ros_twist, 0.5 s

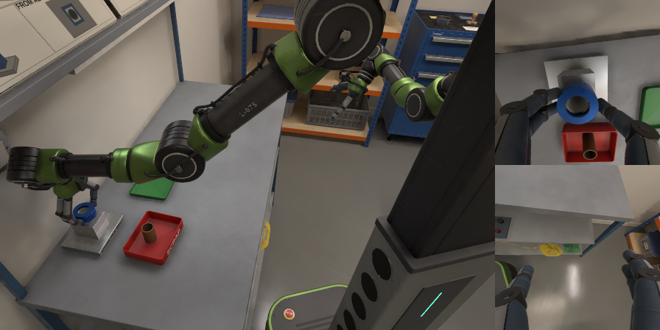R 652 -161 125, 42 44 -79, 89 -38 26, 126, tips 0 -75 146, 12 74 147, -12 74 147. L 279 774 104, -1 1 -100, 81 -59 -1, 47, tips 0 34 145, 12 -31 146, -12 -30 146. Base. Camera -391 482 796, 73 -19 -66, -24 -97 2

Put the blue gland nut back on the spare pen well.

right_twist: {linear: {x: 0.000, y: 0.000, z: 0.000}, angular: {x: 0.00, y: 0.00, z: 0.00}}
right_gripper: {position: 0.126}
right_thumb: {thumb_x: 0.000, thumb_y: 0.000, thumb_z: 0.000}
right_index: {index_x: 0.000, index_y: 0.000, index_z: 0.000}
right_middle: {middle_x: 0.000, middle_y: 0.000, middle_z: 0.000}
left_twist: {linear: {x: 0.000, y: 0.000, z: -0.001}, angular: {x: 0.00, y: 0.02, z: 0.72}}
left_gripper: {position: 0.054}
left_thumb: {thumb_x: 0.000, thumb_y: 0.054, thumb_z: 0.014}
left_index: {index_x: 0.000, index_y: -0.046, index_z: 0.010}
left_middle: {middle_x: 0.000, middle_y: -0.042, middle_z: 0.010}
cmd_vel: {linear: {x: 0.000, y: 0.000}, angular: {z: 0.000}}
